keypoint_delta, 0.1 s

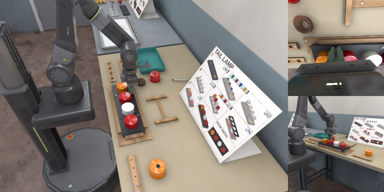R -66 711 788, 0 100 0, 30 0 -95, 8. Base. Camera 760, 0 69 73, 100 0 0

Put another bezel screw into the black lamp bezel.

R501501500496501513505500484 B500500500
